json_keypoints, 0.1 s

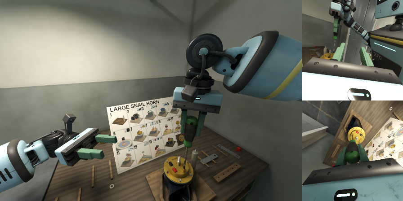R 487 -116 279, 0 1 -100, 32 95 1, 31. L 454 124 248, -30 -93 20, -95 30 0, 46. Base. Camera 218 0 469, 94 0 -34, 0 -100 0
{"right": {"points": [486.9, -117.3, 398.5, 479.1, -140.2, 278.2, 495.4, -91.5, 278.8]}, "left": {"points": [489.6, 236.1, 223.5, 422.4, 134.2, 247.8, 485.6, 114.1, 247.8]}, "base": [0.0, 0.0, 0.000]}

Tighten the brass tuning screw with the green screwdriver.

{"right": {"points": [486.5, -115.8, 394.6, 479.8, -122.0, 274.5, 494.8, -108.8, 274.6]}, "left": {"points": [490.2, 236.1, 223.3, 423.0, 134.1, 247.5, 486.2, 114.0, 247.5]}, "base": [0.1, -0.2, 0.000]}
